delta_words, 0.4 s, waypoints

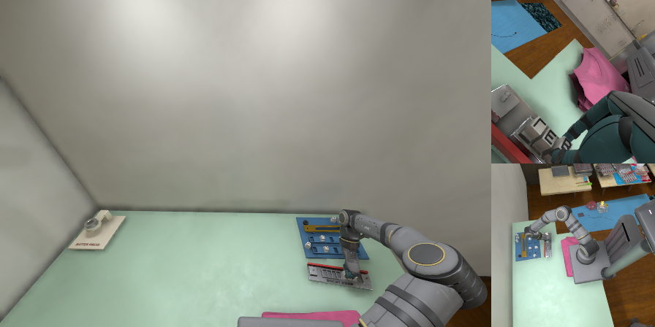R 383 728 295, -1 100 -2, -14 -2 -99, 5, tips 13 25 105, 13 47 106, 5 37 53. Base. Camera 1576, 0 58 81, 100 0 0

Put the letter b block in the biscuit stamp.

R down 8 tipaway 0 close 5t501511497i502488496m500500500 B500500500
